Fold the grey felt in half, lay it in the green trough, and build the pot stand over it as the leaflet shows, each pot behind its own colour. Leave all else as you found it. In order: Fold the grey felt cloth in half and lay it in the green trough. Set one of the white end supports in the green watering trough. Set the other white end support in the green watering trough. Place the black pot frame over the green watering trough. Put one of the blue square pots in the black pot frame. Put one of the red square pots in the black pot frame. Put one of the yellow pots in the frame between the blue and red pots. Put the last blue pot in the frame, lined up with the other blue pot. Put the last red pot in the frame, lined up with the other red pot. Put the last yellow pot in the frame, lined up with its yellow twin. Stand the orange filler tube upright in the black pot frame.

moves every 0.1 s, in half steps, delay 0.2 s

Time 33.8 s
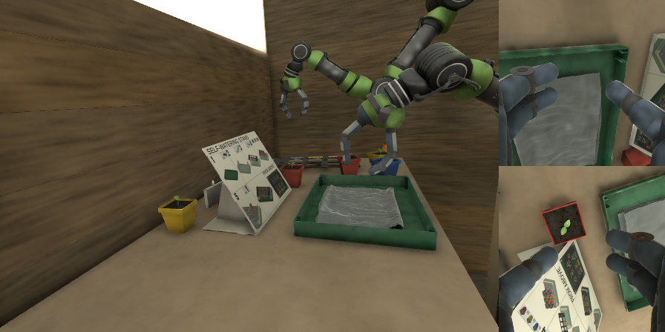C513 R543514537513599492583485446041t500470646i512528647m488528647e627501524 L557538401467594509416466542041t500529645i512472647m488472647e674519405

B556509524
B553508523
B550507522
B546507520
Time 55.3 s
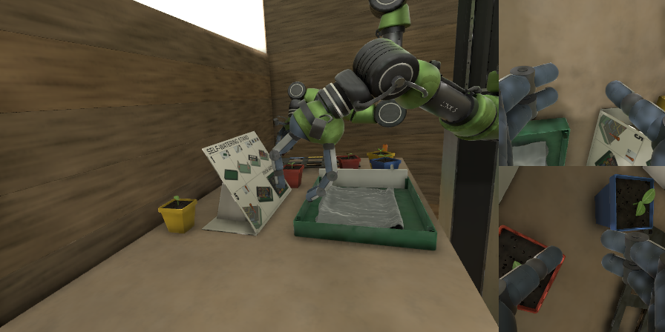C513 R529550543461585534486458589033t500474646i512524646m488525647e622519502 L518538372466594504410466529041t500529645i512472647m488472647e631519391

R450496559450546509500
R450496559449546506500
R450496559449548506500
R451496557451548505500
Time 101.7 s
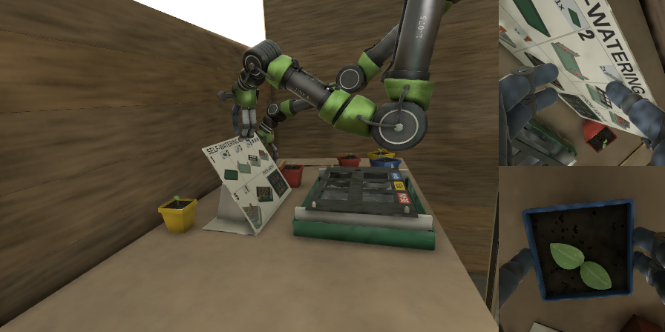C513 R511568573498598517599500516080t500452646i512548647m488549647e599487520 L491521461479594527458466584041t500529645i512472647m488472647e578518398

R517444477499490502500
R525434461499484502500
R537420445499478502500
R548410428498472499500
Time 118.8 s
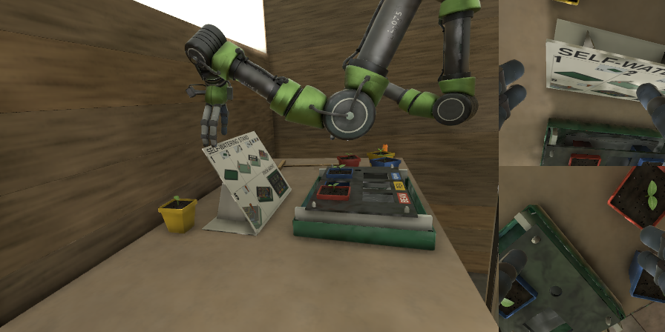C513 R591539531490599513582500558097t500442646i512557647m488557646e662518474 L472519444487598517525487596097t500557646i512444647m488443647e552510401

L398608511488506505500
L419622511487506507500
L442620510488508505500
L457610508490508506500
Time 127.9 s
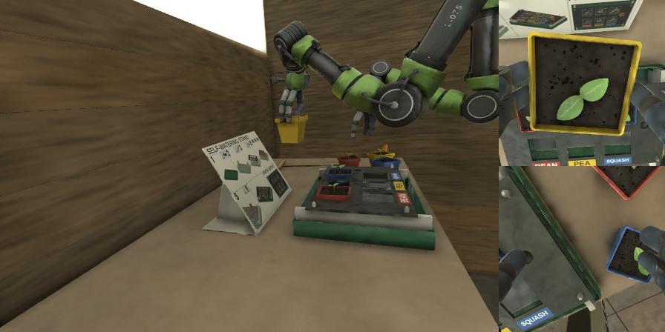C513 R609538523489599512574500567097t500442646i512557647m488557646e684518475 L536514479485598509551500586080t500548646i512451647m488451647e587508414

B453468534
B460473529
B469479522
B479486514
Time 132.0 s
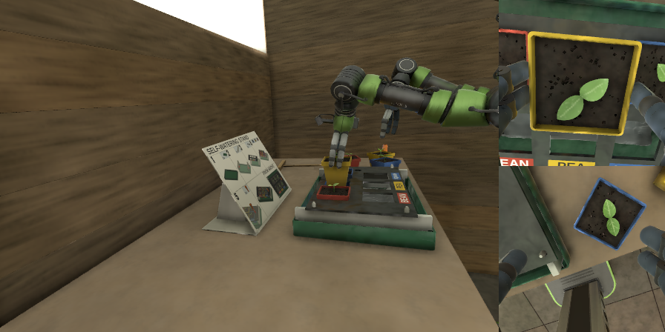C513 R629539517487599510564500577097t500442646i512557647m488557646e713518481 L565552464484598507539500592080t500548646i512451647m488451647e639514399

L501552498
L501534498
L501520498
L503508499
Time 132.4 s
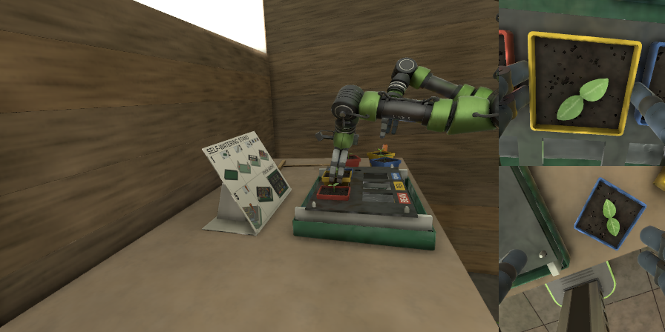C513 R629539517487599510564500577097t500442646i512557647m488557646e713518481 L565562464484599507539500592080t500548646i512451647m488451647e640514398

hold
L503502499
hold
hold
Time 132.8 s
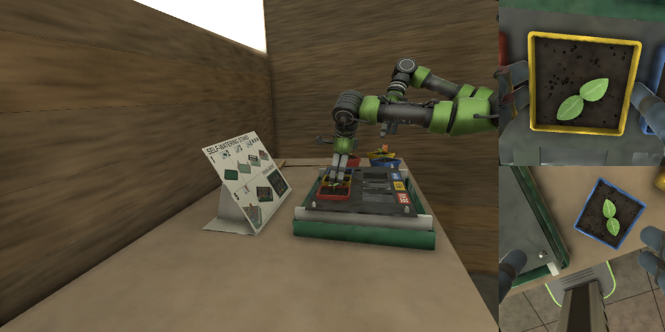C513 R630539517487599510564500577097t500442646i512557647m488557646e713518481 L565564464484598506539500592080t500548646i512451647m488451647e640514398

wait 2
Lt500494500i500505500m500505500
R502500501 Lt500501500i500500501m500500501
R502502501500502500500 L501498498t500502500i500498500m500498500
R502504501498506499500 L501496498t500503500i500497500m500497500
R504510505499512497500 L502484496t500503500i500496500m500496500
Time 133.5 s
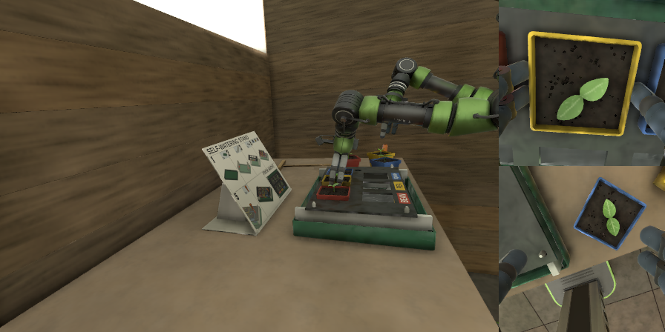C513 R629539517487599510564500577097t500442646i512557647m488557646e713518481 L565564464484598506539501592081t500549646i512451647m488451647e640514398

R506516510497518496500 L500468496t500507500i500494500m500493500
R508526518496526495500 L497454485500496500500
R510534524492536493500 L489446469500492500500i500497499
R512544529490544493500 L478442445500486500500m500499500
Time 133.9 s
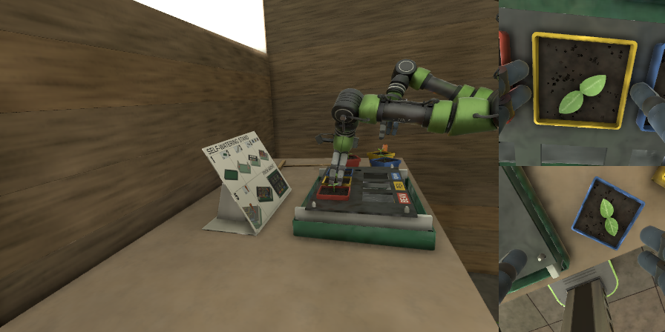C513 R630540518489599510568500573097t500442646i512557647m488557646e714518481 L565562464484598507539500592089t500553646i512446647m488447647e640514398

R512548529489548492500 L468440426500482500500
R512548529490548493500 L459438407500476500500t500501500
R511542526491544495500 L456438401500476500500
R510536524493536496500 L458442402500476500500
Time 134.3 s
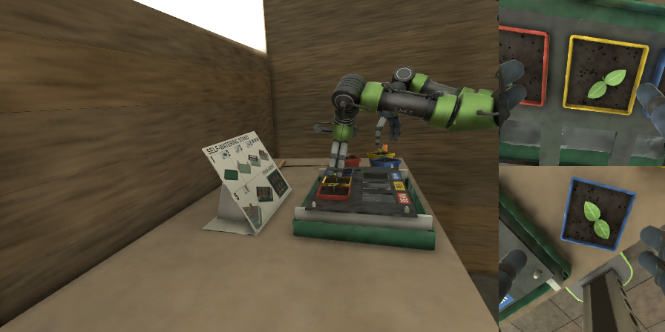C513 R631547523495600506583500555097t500442646i512557647m488557646e714518480 L561553456483598506532500595097t500557646i512444647m488443647e640514396

R508528518492530498500 L461450413500478500500
R505518512496520498500 L468460428498482499500
R503510506498512499500 L476468444498486499500
L484476462
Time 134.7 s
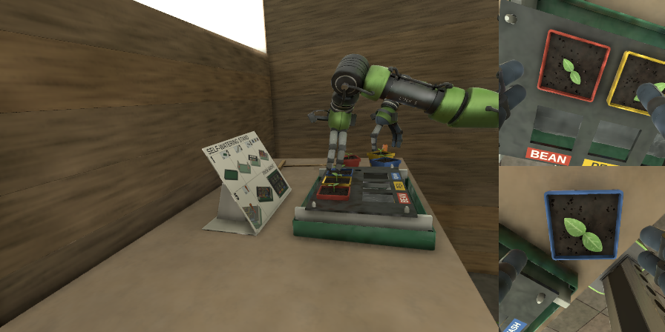C513 R633555527500600500595500533097t500442646i512557647m488557646e714518479 L553542438483598504517499598097t500558646i512443646m488443647e637514392

R503502499500502500500 L492486477499494502500
L497494489
hold
L501498498500500500500
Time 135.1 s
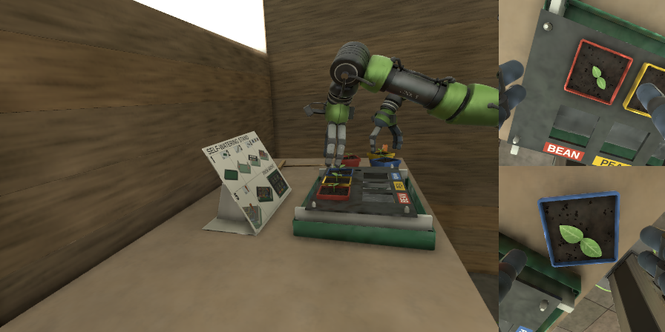C513 R633556528500600500596500529097t500442646i512557647m488557646e715518479 L550539432483599503512500599097t500558646i512443646m488443647e636514391

L503498499
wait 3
R501506498
R501518498
R503536499
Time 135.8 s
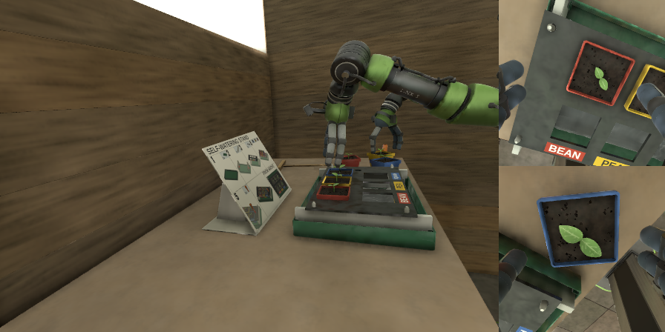C513 R633556528500600500596500529097t500442646i512557647m488557646e715518479 L550539431483598502512500599097t500558646i512443646m488443647e636514391

R503550499
R502554501
R503550499
R503536499
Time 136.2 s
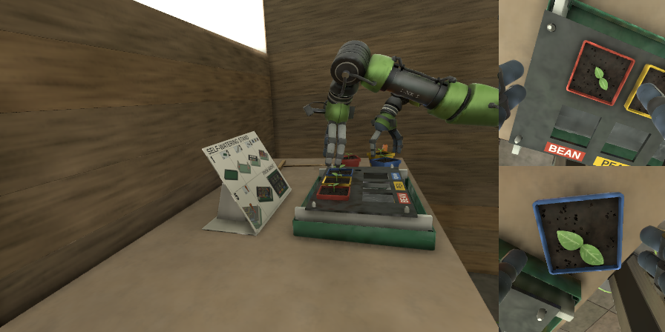C513 R633561528500600500596500529097t500442646i512557647m488557646e715518478 L550539431483598502512500599097t500558646i512443646m488443647e636514391

R503522499
hold
hold
R501500498
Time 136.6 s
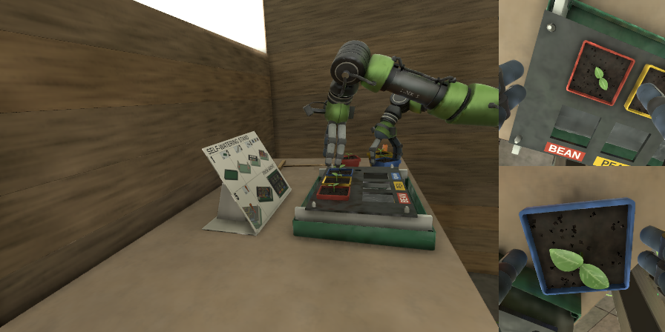C513 R633568528500600500596500529097t500442646i512557647m488557646e716518477 L550539431483598502512500599097t500558646i512443646m488443647e636514391

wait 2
Rt500508500i500492500m500491500
R503498499t500501500i500499500m500498500
R502496501t500505500i500496500m500495500
R502494501t500504500i500495500m500494500
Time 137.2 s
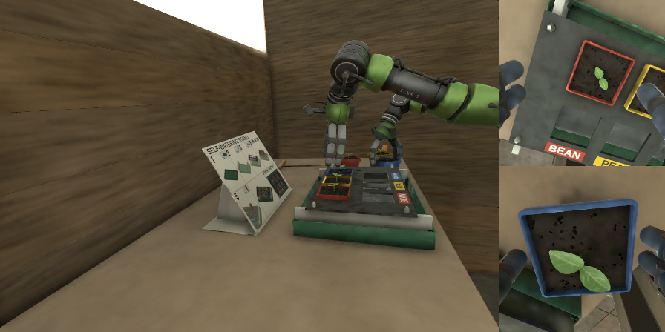C513 R633569528500600500596500529095t500444646i512556647m488556646e716518477 L550539431483598502512500599097t500558646i512443646m488443647e636514391

Ri500496500m500495500
R503496499t500504500i500495500m500494500
Rt500499500i500495500m500499500
R503496499t500503500i500498500m500497500
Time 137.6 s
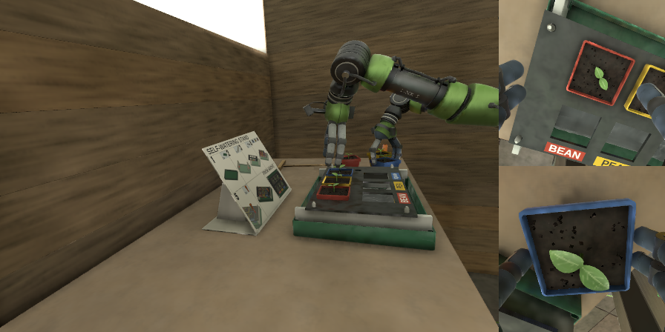C513 R633568528500600500596500529082t500449646i512549647m488548646e716518478 L550539431483598502512500599097t500558646i512443646m488443647e636514391

R501494498t500508500i500496500m500494500
R501488498t500513500i500494500m500491500
R499476497500496500500i500493500m500491500
R498460495500492500500t500512500i500491500m500489500
R492444486500484500500
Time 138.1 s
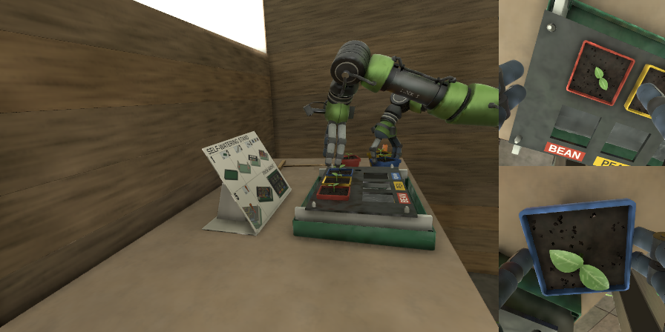C513 R633566528500600500596500529080t500451646i512548647m488548646e716518478 L550539431483598502512500599097t500558646i512443646m488443647e636514391

R484432475498476499500
R472418460499466497500
R461408447499458497500
R450406429499452497500
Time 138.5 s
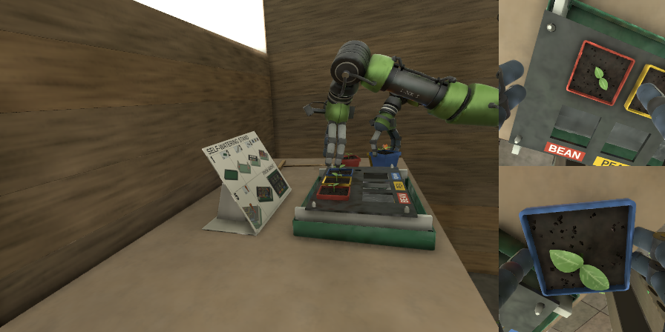C513 R631558525500600500592500539080t500451646i512548647m488548646e715518479 L550539431483598502512500599097t500558646i512443646m488443647e636514391

R439414412499448497500
R430436394499446497500
R426458380498444499500
R426482373496448500500
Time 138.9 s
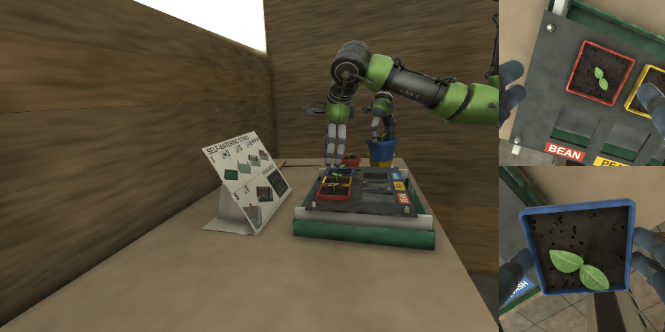C513 R622543513502600501578498563080t500451646i512548647m488548646e707519485 L550539431483598502512500599097t500558646i512443646m488443647e636514391

R427496374496452503500
R435510385496460503500
R445516400498466504500
R458518422498472504500
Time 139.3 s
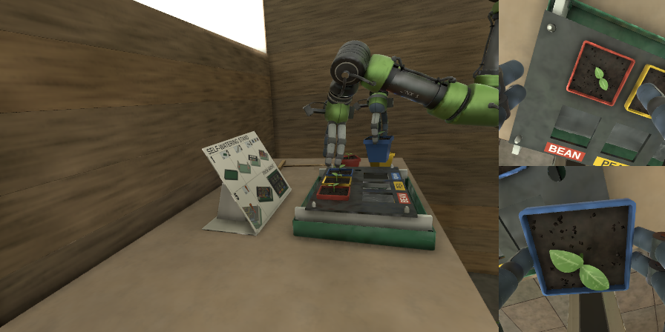C513 R609539492502600501555498583080t500451646i512548647m488548646e696518488 L550539431483598502512500599097t500558646i512443646m488443647e636514391

R468516442498478504500
R480514462498484504500
R490508476
R497504489499496502500
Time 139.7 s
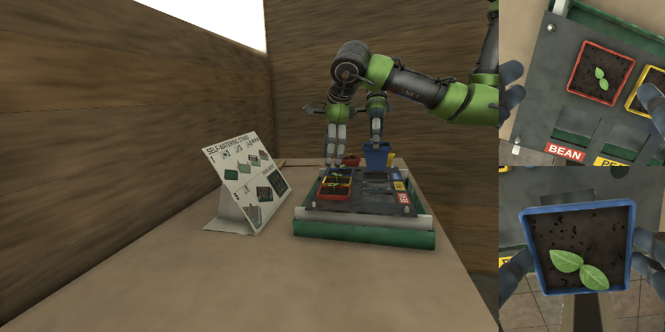C513 R602542479501600501541499591080t500451646i512548647m488548646e690517487 L550539431483598502512500599097t500558646i512443646m488443647e636514391

hold
hold
hold
hold
hold
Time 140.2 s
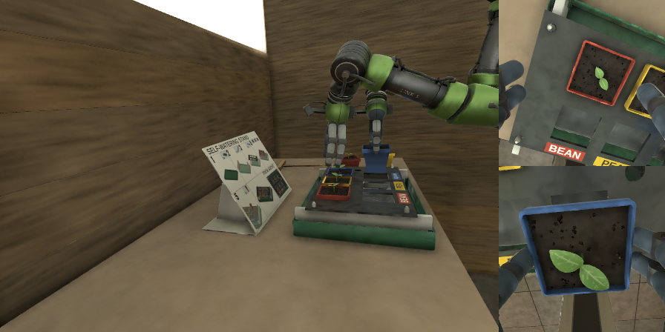C513 R601544477500600500538500592080t500451646i512548647m488548646e689517486 L550539431483598502512500599097t500558646i512443646m488443647e636514391

R504500502
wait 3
R502508501
R502520501
R502542501
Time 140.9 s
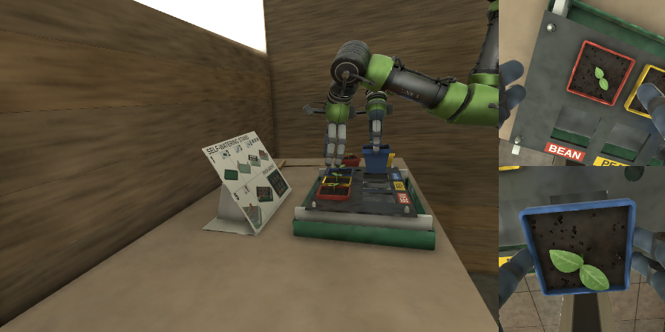C513 R601544477500600500538500592080t500451646i512548647m488548646e689517486 L550539431483598502512500599097t500558646i512443646m488443647e636514391

R501560498
R501572498
R501574498
R503566499
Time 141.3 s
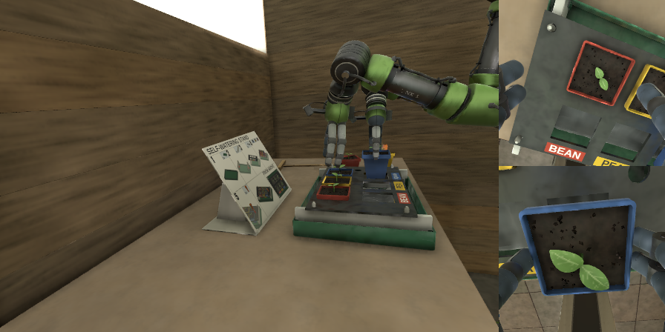C513 R601552477500600500538500592080t500451646i512548647m488548646e691517486 L550539431483598502512500599097t500558646i512443646m488443647e636514391

R504554500
R503536499
R502522501
hold
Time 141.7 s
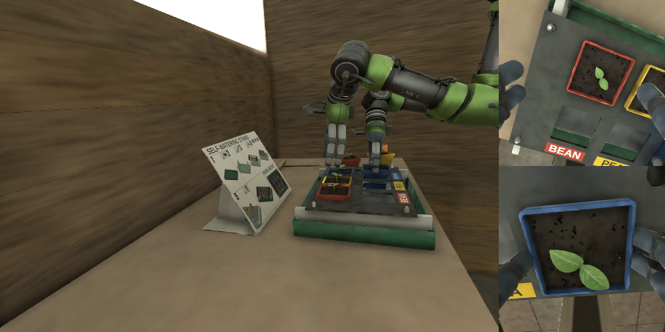C513 R601563477500600500538500592080t500451646i512548647m488548646e693518486 L550539431483598502512500599097t500558646i512443646m488443647e636514391

hold
hold
hold
Rt500506500i500495500m500495500
